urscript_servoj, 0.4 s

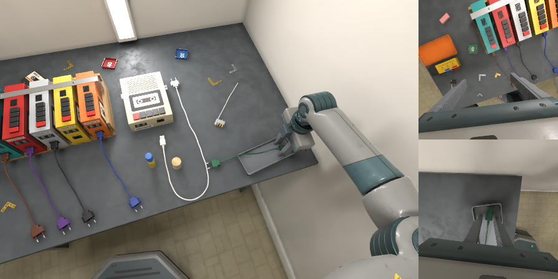R joints 110 70 -124 83 98 -77 95, 570 -608 18, 0 0 -100, -100 -10 0, 33. L joints 112 55 -86 112 -70 105 -119, 513 303 251, 0 0 -100, 0 -100 0, 128. Torso joints 574. Camera 288 -272 729, 42 -11 -90, -10 -99 8
servoj([1.9236, 1.2206, -2.1565, 1.4525, 1.7175, -1.3361, 1.6548]) # right
rq_move(189) # right
servoj([1.9553, 0.9524, -1.5082, 1.9554, -1.2154, 1.8288, -2.0849]) # left
rq_move(0) # left
set_torso([0.574])

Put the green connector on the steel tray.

servoj([1.9596, 1.2263, -2.1402, 1.4579, 1.7186, -1.3870, 1.6561]) # right
